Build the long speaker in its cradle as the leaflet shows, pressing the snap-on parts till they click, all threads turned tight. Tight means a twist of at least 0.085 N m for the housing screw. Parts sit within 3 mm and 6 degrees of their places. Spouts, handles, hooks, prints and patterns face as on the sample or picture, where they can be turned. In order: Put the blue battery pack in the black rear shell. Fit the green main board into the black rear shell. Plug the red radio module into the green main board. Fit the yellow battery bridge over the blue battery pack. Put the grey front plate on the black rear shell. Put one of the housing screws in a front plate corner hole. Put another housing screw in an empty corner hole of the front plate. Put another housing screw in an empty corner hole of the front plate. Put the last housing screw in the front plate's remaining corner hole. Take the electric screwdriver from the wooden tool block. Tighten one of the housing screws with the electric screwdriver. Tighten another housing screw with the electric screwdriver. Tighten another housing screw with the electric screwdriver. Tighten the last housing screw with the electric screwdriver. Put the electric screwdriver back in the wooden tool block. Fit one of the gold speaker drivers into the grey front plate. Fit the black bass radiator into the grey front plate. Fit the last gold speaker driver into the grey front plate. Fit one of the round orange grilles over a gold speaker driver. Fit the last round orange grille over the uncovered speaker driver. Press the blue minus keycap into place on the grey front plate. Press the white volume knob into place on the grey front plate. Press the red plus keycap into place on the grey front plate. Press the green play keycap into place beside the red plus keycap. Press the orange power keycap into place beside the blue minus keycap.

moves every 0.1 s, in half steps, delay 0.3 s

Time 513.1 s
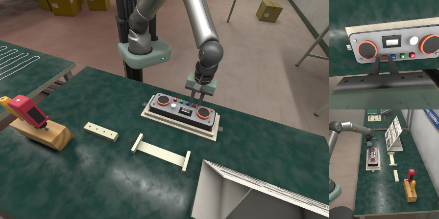C549 R541613362500600500406500534023e511516438

R497476504500500500540
R494450509500500500540
R484428527500500500540
R477422542500500500511
R475432542
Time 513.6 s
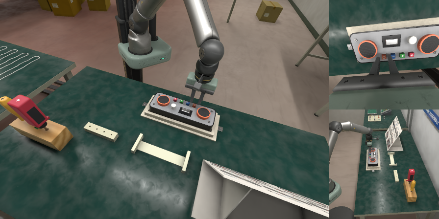C549 R540610363500600500406500534044e509513440

R480456531
R491480516
hold
R500500500
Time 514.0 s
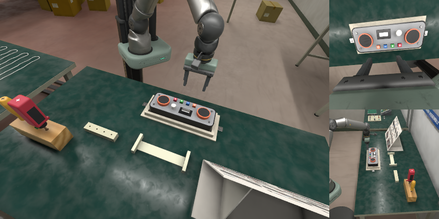C549 R536595371500600500406500534070e502504450

hold
hold
hold
hold
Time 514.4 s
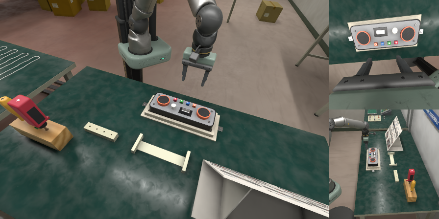C549 R535593372500600500406500534070e502503451

hold
hold
hold
hold
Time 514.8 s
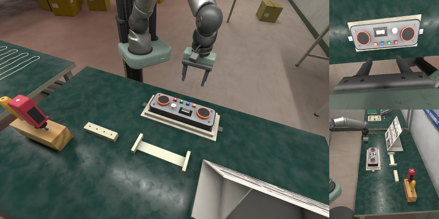C549 R535593372500600500406500534070e502503450

hold
hold
hold
hold
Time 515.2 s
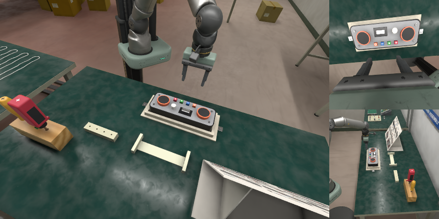C549 R535593372500600500406500534070e502503450

done
